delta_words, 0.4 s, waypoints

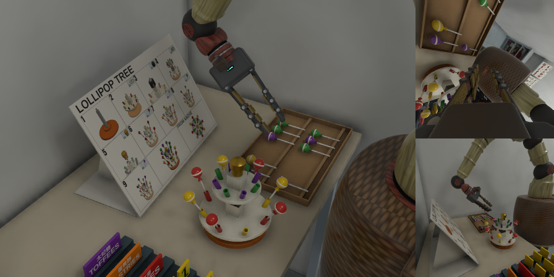R 147 604 898, 60 65 -47, 77 -62 13, 32. Base. Camera 788, 0 59 81, 100 0 0

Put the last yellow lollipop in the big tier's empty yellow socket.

R left 10 down 32 away 30 tipnear 11 ccw 20 tipleft 12 B500500500
